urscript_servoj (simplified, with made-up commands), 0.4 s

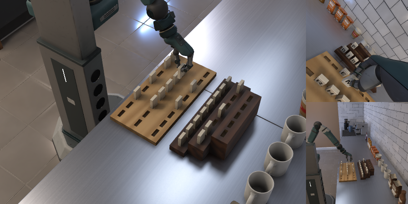R joints 99 22 122 -2 -10, -8 -508 992, -11 0 -99, -1 -100 0, 7, tips 15 35 124, 24 57 126, 6 58 125. Torso joints 685. Base. Camera -960 -1090 2099, 52 39 -76, 58 -81 -2
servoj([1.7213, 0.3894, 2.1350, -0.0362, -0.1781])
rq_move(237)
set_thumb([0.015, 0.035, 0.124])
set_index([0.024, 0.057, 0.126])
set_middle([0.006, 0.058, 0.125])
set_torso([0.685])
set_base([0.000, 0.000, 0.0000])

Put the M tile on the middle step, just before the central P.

servoj([1.7167, 0.4890, 1.9392, 0.0565, -0.1603])
rq_move(255)
set_thumb([0.017, 0.052, 0.119])
set_index([0.022, 0.048, 0.122])
set_middle([0.006, 0.051, 0.121])
